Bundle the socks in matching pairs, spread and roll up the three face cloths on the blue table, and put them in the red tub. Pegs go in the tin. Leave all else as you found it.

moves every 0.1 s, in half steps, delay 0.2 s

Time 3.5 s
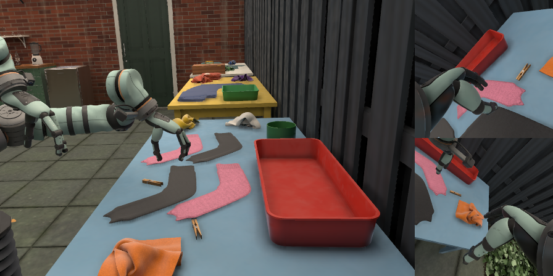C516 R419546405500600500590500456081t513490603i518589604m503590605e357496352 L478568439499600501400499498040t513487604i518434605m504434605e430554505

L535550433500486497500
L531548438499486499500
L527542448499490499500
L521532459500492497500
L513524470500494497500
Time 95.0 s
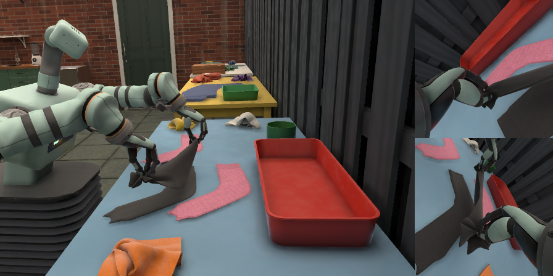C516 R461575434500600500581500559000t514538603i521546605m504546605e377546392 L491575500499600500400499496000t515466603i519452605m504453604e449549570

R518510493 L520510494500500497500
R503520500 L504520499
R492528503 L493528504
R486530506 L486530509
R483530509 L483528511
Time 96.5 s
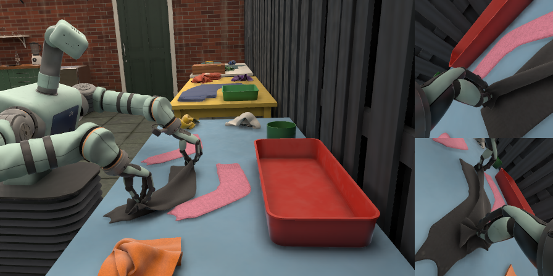C516 R455594437500600500581500559000t514538603i521546605m504546605e372553391 L484594503500600500400500496000t515466603i519452605m504453604e449561575

R473510513 L473510513
R479508510 L479508510
R484508507 L484508507
R490508504 L490506504
hold
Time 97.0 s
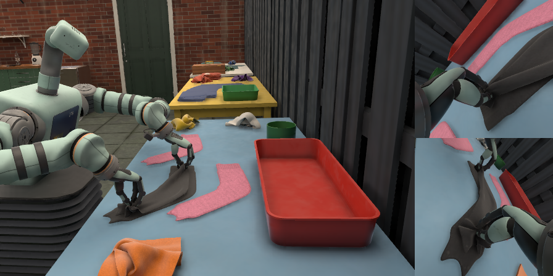C516 R448599440501600500581500559000t514538603i521546605m504546605e366556390 L478599506500600500400500496000t515466603i519452605m504453604e449564580

L497500503
hold
hold
R496500501 L499500501
R496504501i495486494 L499502501t501481491m500506498
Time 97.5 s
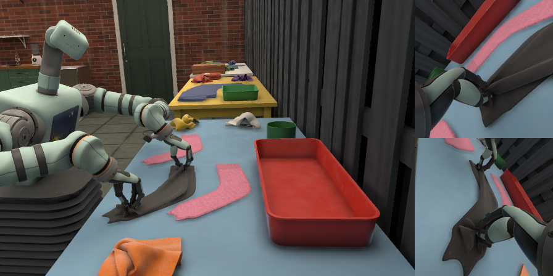C516 R448599441500600500581500559000t514538603i521546605m504546605e366557390 L477599506500600500400500496000t515466603i519452605m504453604e449564580

Rt500511495i496490496m500497498 Lt500487495i498509496m500503499
Rt500498500i498500499m500503500 Lt499500499i499501499m500497500
Rt501488501i500506500m500507500 L499498501t498509501i499495500m500493501
Rt500487502i500507501m500508501 Lt498510502i500494501
Rt500487502i500507501 Lt498510502i500494501m500495501
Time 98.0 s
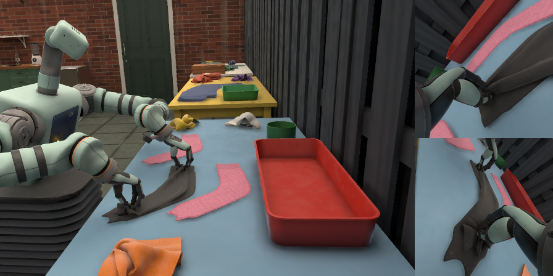C516 R448600441500600500581500559002t513534603i518549605m504549605e366557390 L477600506500600500400500496005t514468603i518451604m504450604e449565580

Rt500491501 Lt499504501i500497501m500498501
Rt500493500 Lt500501500i500499500m500499500
Rt500494500i500504500m500503500 Lt500501500i500498500m500498500
Rt500489500i500509500m499509500 Lt500507500i500493500m500492500
Rt500489499i500511499m499511499 Lt500508500i500492500m500492500
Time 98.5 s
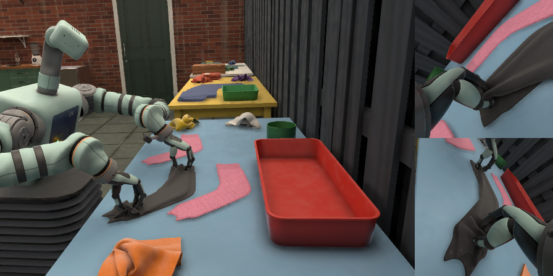C516 R448600441500600500581500559021t513521604i518555605m504554605e366557390 L477600506500600500400500496017t512476605i518446605m504446605e449565580

Ri500510499m500510499
Rt500497500
Rt500503500i500501500m500502500
Rt501515499i500492500m500495500
Rt502524496i500485498m500492499
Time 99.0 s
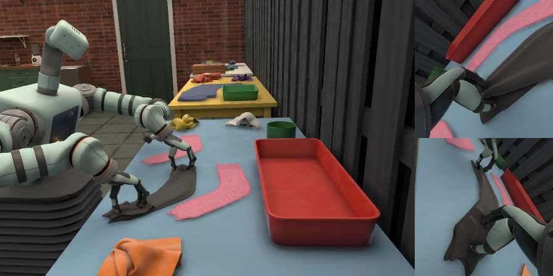C516 R448600441500600500581500559044t513511604i518567604m503566604e366557390 L477600506500600501400500496033t512483605i518438605m504438605e449565580

Rt502524495i499485498m500491499 Lt500502500i500498500m500498500
Rt501509498i500495499m500498500 Lt500507500i500492500m500492500
Rt499487503i500509502m500507502 Lt500508500i500492500m500492500
Rt498475504i500517502m500512501
Rt499477503i500515502m500510501 Li500497500
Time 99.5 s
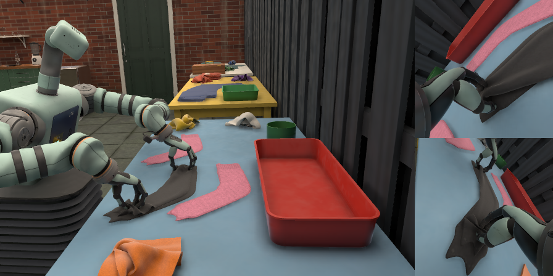C516 R448600441500600500581500559010t514533601i517554603m503559604e366557390 L477600506500600500400500496041t512487605i518434605m503433605e449565580

Ri500510500m500507500
Rt500493500i500506500
Rt500496500
hold
Rt500499500
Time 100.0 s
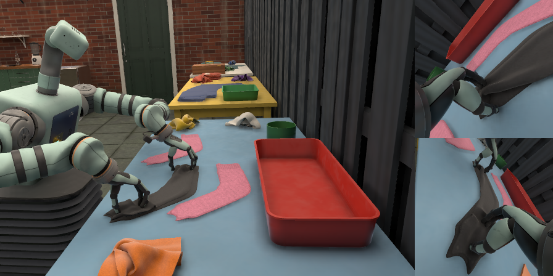C516 R448600441500600500581500559051t513508605i517572605m503571605e366557390 L477600506500600501400500496049t512492605i518430605m503430605e449565580

Rt500501500
hold
Rt500506500i500497500m500498500
Rt500510499i500494500m500497500
Rt500511499i500493500m500496500
Rt500507500i500494500m500496500
Rt500503500m500496500
Ri500497500m500496500
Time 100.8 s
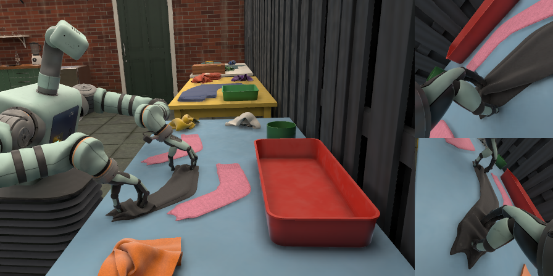C516 R448600441500600500581500559038t513517604i517567605m503568605e366557390 L477600506500600500400500496049t512492605i518430605m503430605e449565580

Rm500496500
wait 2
Ri500499500
Rt500499500m500499500
R499492501 L497492503
R499480501 L497480503
R497468500 L499468501
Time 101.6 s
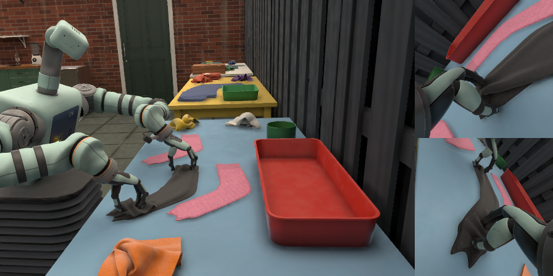C516 R448600441500600500581500559032t513518604i517563605m503562605e366557390 L477600506500600501400500496049t512492605i518430605m503430605e449565580

R496458501t500496500i500502500m500503500 L499458501
R501454501t500491500i500507500m500508500 L503456503
R513456501t500491500i500507500m500508500 L513458504
R528462503500498500500 L533462504
R548468503e550464507 L555468504499498501500
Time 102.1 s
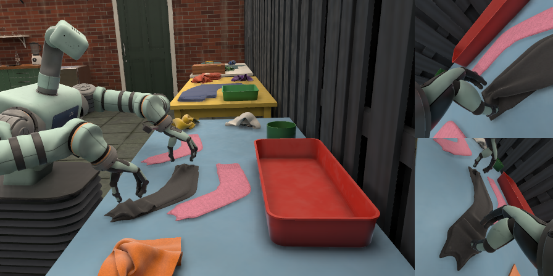C516 R449591441500600500581500559042t513512604i517567606m503567605e366552391 L478591506500600500400500496049t512492605i518430605m503430605e449559579

R562472500e564504507 L568474505e497498492
R571478500 L574480505499498499500e499504479
R571486503501498499500t500502500 L574486503
R565494503t500509500i500496500m500498500 L568494503
R559504503499498499500t500503500i500498500 L559504505500498497500
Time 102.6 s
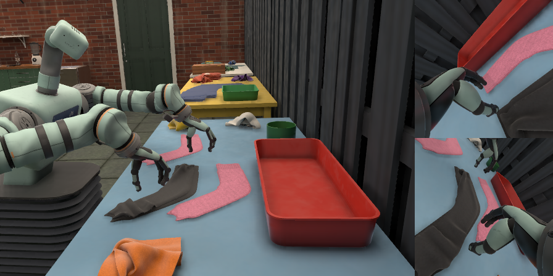C516 R465584440500600500580500560049t513508604i517570605m503570605e380550392 L496584507499600500400499495050t512492605i518430605m503430605e449557576

R559512503499496499500t500506500i500497500m500498500 L557512505
R555520501t501513498i500491499m500495499 L552518504
R547524498500498497500t500501500i500499500m500499500 L542522503
R535520498500498497500t500495500m500499500 L531520503
R525516500499498499500t499492501 L520516503500498497500
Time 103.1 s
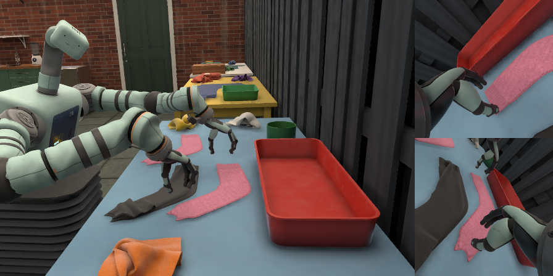C516 R482588440499600501579500562032t513520604i517563605m503566605e397560398 L512588507499600500400499494050t512492605i518430605m503430605e448556569

R514510503 L511508503
hold
Rt500499500 L497498503
R499496501
hold
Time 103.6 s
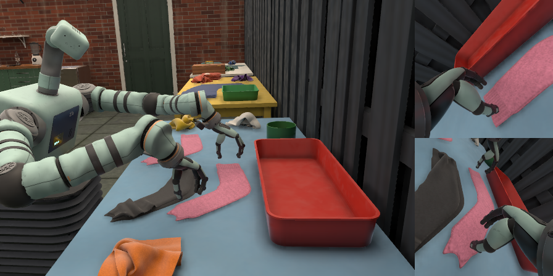C516 R487591440500600500578500563041t512512604i517566605m503567605e402564401 L517591507500600500400500493050t512492605i518430605m503430605e447556565

hold
hold
hold
R499494501
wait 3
R497512503 L496512501t501498500i500501500m500501500
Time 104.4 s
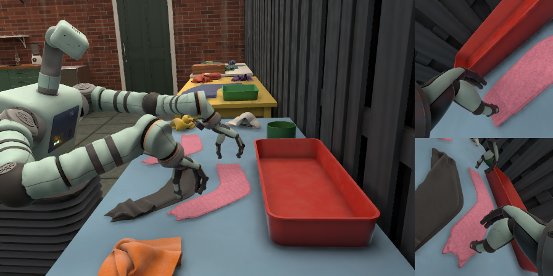C516 R487591439500600500578500563042t512512604i517566605m503567605e403564402 L517591507500600500400500493050t512492605i518430605m503430605e447556565

R497528503 L496526501t501492500i500505500m500503500
R497534503 L496532501497500500500t500497500i500502500m500501500
R497532503 L496530501t500501500m500501500
R497518503 L496516504
L496502504
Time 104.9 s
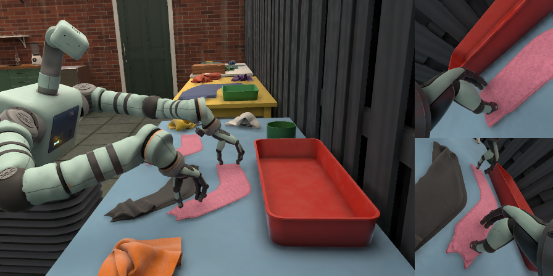C516 R487598440500600500578500563042t512512604i517566605m503567605e402567402 L517598507500600500400500493043t513487605i518432605m504431605e447559565

hold
hold
hold
R499500501 L496500501
R499502501 L496504501
R497502503 L497506503
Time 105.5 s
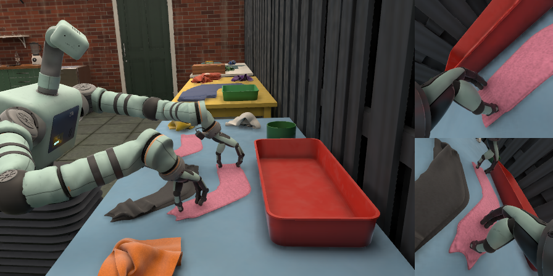C516 R487600440500600500578500563042t512512604i517566605m503567605e402568402 L517600507500600499400500493046t513490605i518432605m504431605e447561565

R497500503 L497506503
L497504503
R499498501 L496502504
R499500501
R499500501 L497504503
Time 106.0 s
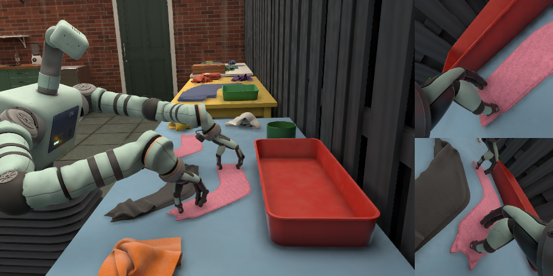C516 R487600440500600500578500563042t512512604i517566605m503567605e401569402 L517601507500600499400500493046t513490605i518432605m504432605e447562565

Li500499500m500499501
R499500501t500503500i500497500m500498500 L497502503t500497500i500502500m500502501
Rt500505500m500499500 L497502503t500495500i500504500m500501500
R499500501t501515498i500491499m500496500 Lt501485498i500510499m500504499
Rt502523495i500485497m500493499 Lt502476495i500515497m500508498
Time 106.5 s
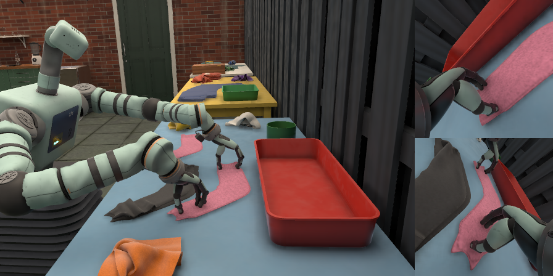C516 R487601440500600500578500563039t512514604i517565605m503566605e402569402 L517601507500600499400500493043t513489605i518434605m504434605e447562565

Ri500486497m500492499 Li500513497m500508498
R499500501t501508498i500492498m500494499 Lt500491498i500507499m500506500
Rt499498501i500498500m500496500 Lt499502501i500501501
Rt499494503i500502502m500499501 L494500503t499505502m500502501
R499500501t499494502 Lt499506502i500499501
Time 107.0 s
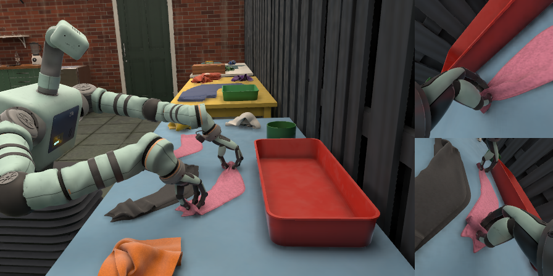C516 R487601440500600500578500563008t514534600i517551603m503557604e401569402 L517602507500600499400500493010t514468601i518448603m504442603e447562565

Rt499495502i500502501m500499501 L497502503i500499501m500501501
R499502501 Lt499504501i500499501
Rt500497501
Ri500502501 L497504503t500503501i500498501
Rt500496501i500504501m500501501 Lt500504501i500496501m500499501
R499502501t500493501i500506501m500503501 Lt500507501i500493501m500496501
Rt500491501i500508501m500504501 Lt500508501i500491501m500494501
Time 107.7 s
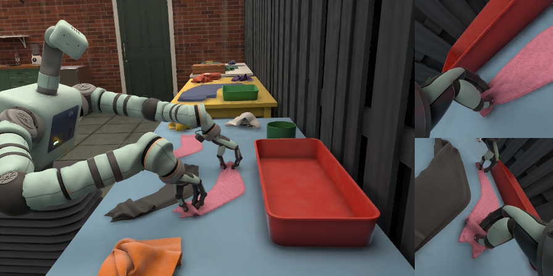C516 R487601440500600500578500563014t513527603i517552604m503556605e401569402 L517601507500600499400500493016t513474603i518447604m504444605e447562565

R499502501t500492501i500507501 Lt500508501i500492501
Rt500493501i501507501m500504501 L499504501t500507501i500493501m500494501
Rt500494500 Lt499506500i500494500m500495500
Rt500495500i501505500m500503500 Lt500505500i500494500
R500502500t500501500i500500501m500499500 L499502504t500499500i501500500m500502500
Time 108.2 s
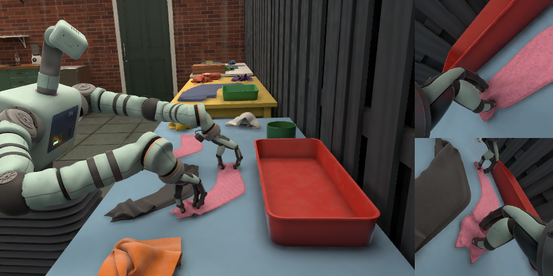C516 R487601440500600500578500563028t513519604i518559605m503560605e401569402 L517601507500600499400500493030t513482604i517440605m504439605e447562565

Rt500509499i500496500m500498500 L499502504t501492499i500505500
R499500501t501518496i499490498m500494499 Lt501482497i500511498m500506499
Rt502525492i499485495m500492497 L497504503t502475493i499516496m500507498
Ri499487496m500492498 Lt502480493i499514496m500507498
R499500501t501512496i500491497 L496500501t501487495i500509497m500506499
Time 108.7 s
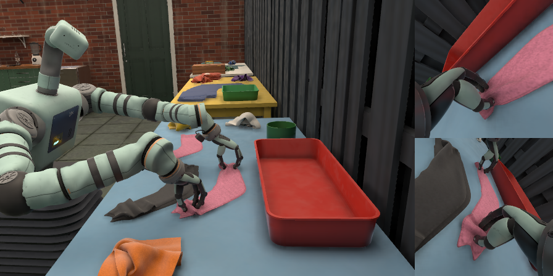C516 R487601440500600500578500563014t513529602i517554604m503557604e401569402 L517601507500600499400500493017t513472603i518445604m504442604e447562565

Rm500496500 Li500508498m500505500
Rt501507498i500493498 Lt500493498i500507499m500503500
R499500501t500503499i500495499m500499500 L497502503t500496499i500506499m500502500
Rt500500501i500496500m500500501 Lt500499500i500504499m500501500
R499502501t499497502i500498500 Lt499500501i500502500m500500501
Rt499496502i500499501 Lt499502501i500501500
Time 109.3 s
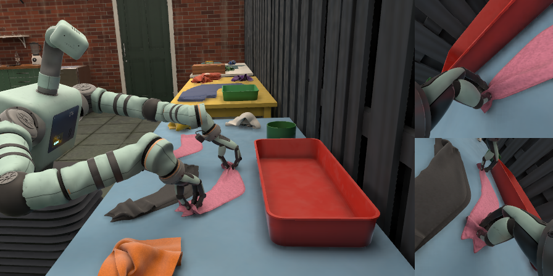C516 R487601440500600500578500563001t514537601i517550604m503551603e401569402 L517601507500600499400500493003t514465601i518450604m504448603e447562565

Lt499501501
Lt500498500i500503500m500501500
Rt500501500i500499499m500499500 Lt500495499i500504499m500502500
Rt501508497i500494498m500497499 Lt501488495i499509497m500504499
R499502501t502516493i499489495m500494498 Lt502483492i499512495m500506498
Rt502517492i499488495 Lm500506498
Rm500495498 L497502503i499513495
hold
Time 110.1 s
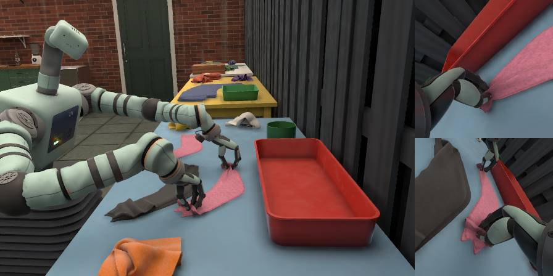C516 R487601440500600500578500563000t513535602i517548604m503547603e401570402 L517601507500600499400500493001t514465602i518451604m503451604e447562565

Rt502517492i500488495 Lt501484492
Lt502483492m500505498
Ri500487495
Li500514495
Rm501496499
hold
Rt502518492 L497504503
Rm500496498 Lt502482492m501505498
Ri500487495
Rm500495498 L497502503i500514494
R499492501i500486494 L497494503
R499480501t502518491 L497480503
R499462501 L496462501
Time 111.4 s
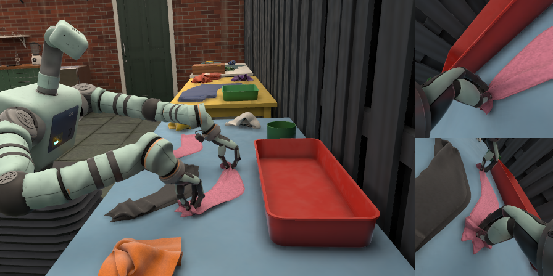C516 R487601440500600500578500563000t513535603i517547604m504546604e401569402 L517601507500600499400500493001t514465603i517451605m504452604e447562565

R496446504t503518492 L496448501501500499500i498515494m500505498
R496438507 L494438503
R499434510 L494434506501500501500
R499434521 L496436518t502481491m500505498
R497438537t503518491m500494497 L496438535
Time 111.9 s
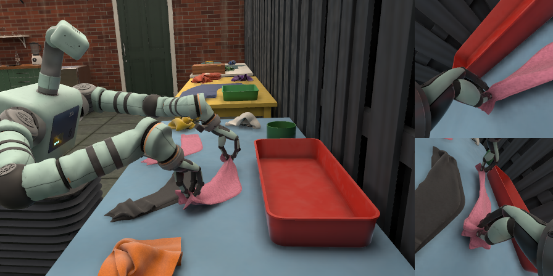C516 R487591440500600500578500563000t513536603i519547604m504546604e403564401 L517591507500600500400500493000t514465603i517451605m503453604e447557565

R496442552i497486494 L493442552
R495450565 L492450565
R493464569500498500500 L490466569e507494561
R493480566 L492482568e504498561
R492490565 L490490566
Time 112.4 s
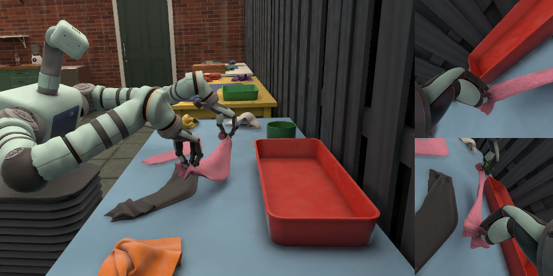C516 R487575451500600500578500563000t511537602i515548605m503546604e408557404 L516575517500600500400500493000t513465603i516452605m503453604e449552574

R492494565 L490494566
R492494568500498500500 L489494568500498500500
R489494571 L486496571
R487496572 L486496574
R487496572 L486496574500498503500
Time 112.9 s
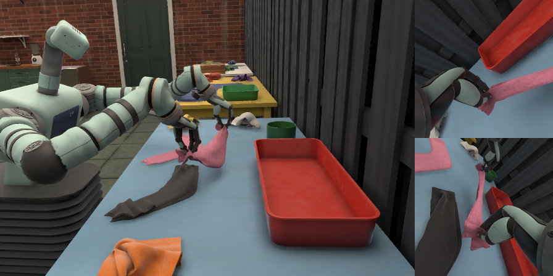C516 R485573469500600499577501564000t511536602i514548605m503546604e416555410 L514573535501600500400501493000t513465603i516452605m503453604e450553592

R489494574501498499500 L485496575
R489496574 L485496575
R486496574500498500500 L485496575
R485496572 L485496575500498500500
R485496572 L483496574
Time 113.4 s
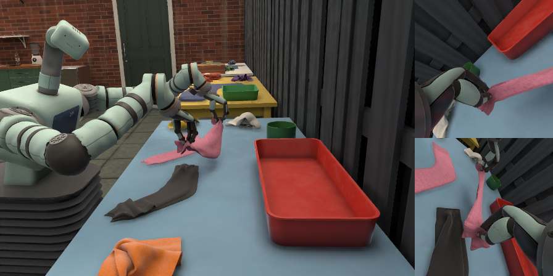C516 R482572489500600500576500565000t511536602i514548605m503546604e424554418 L510572556500600500400500492000t513465603i516452605m503453604e445555610

R486496571 L483496574501498501500
R486498568503498500500e528506548 L482496572
R485498567e526508548 L482496569
R483500565500498500500e524504549 L483500568
R482502561 L482502567500498500500
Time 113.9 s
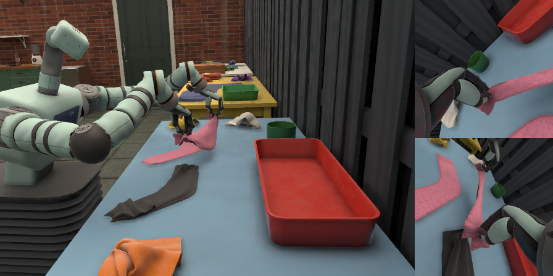C516 R479572509500600500576500565000t511536602i514548605m503546604e433553430 L506572576500600500400500490000t513465603i516452605m503453604e437555626

R483504554 L483504559
R486502542 L486502548
R490502530 L489500534
R492500520 L490500521
R494500509 L494498509501500501500
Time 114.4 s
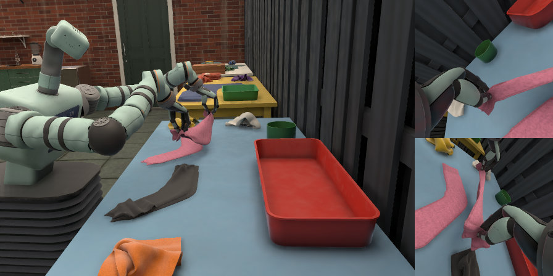C516 R475574525500600499575501566000t511536603i514548605m503546604e438552442 L502573594500600500401500489000t513465603i516452605m503453604e427555638

R497498500
hold
hold
hold
hold
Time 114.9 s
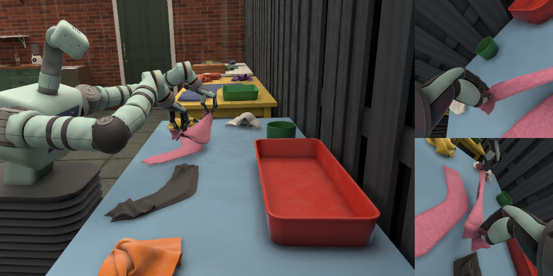C516 R474574528500600499575501566000t511536603i514548605m503546604e439552444 L502574597500600500401500489000t513465603i516452605m503453604e425555640

R497498497 L499496496
L497496494
hold
R497496497
hold
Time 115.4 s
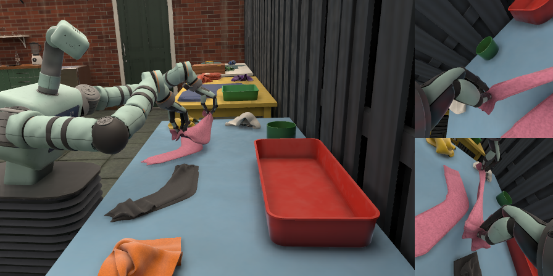C516 R474574528500600500575500566000t511536603i514548605m503546604e439552444 L502574596500600501401500489000t513465603i516452605m503453604e425555640

hold
R497502497 L497502500
R496508499 L494508500
R494512500 L493514499
R492516500 L492518500499498499500
R489522500501500499500 L487522501
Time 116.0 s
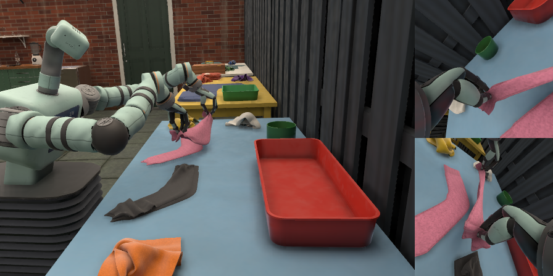C516 R474575528500600500575501566000t511536603i514548605m503546604e439553444 L501575596500600501401500489000t513465603i516452605m503453604e425555640

R486526503 L484528504
R483528503 L483528503
R480528506 L480526506
R477526506 L477526506
R476524507 L476526507
